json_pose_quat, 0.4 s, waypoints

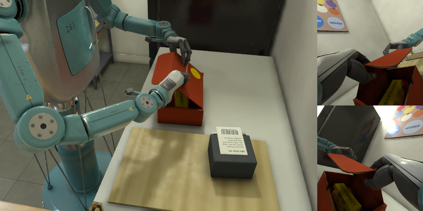R 467 5 144, 19 76 -63, 54 45 71, 9, tips 15 36 123, 21 62 125, 4 58 123. L 456 151 144, 28 -73 -62, -59 38 -71, 9, tips 15 -36 123, 21 -63 125, 3 -58 123. Base. Camera 548 -770 675, -15 76 -63, 98 19 -1
{"right": {"position": [0.467, 0.005, 0.144], "rotation": [0.038, -0.296, -0.852, -0.430], "gripper": 0.009, "thumb": [0.015, 0.036, 0.123], "index": [0.021, 0.062, 0.125], "middle": [0.004, 0.058, 0.123]}, "left": {"position": [0.456, 0.151, 0.144], "rotation": [0.011, 0.349, -0.831, 0.433], "gripper": 0.009, "thumb": [0.015, -0.036, 0.123], "index": [0.021, -0.063, 0.125], "middle": [0.003, -0.058, 0.123]}, "base": [0.000, 0.000, 0.000]}

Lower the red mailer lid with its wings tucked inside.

{"right": {"position": [0.460, -0.007, 0.132], "rotation": [0.012, -0.283, -0.854, -0.437], "gripper": 0.039, "thumb": [0.015, 0.016, 0.124], "index": [0.020, 0.078, 0.125], "middle": [0.004, 0.074, 0.124]}, "left": {"position": [0.448, 0.162, 0.132], "rotation": [-0.015, 0.337, -0.834, 0.438], "gripper": 0.039, "thumb": [0.014, -0.017, 0.124], "index": [0.021, -0.078, 0.125], "middle": [0.004, -0.077, 0.124]}, "base": [0.000, 0.000, -0.001]}
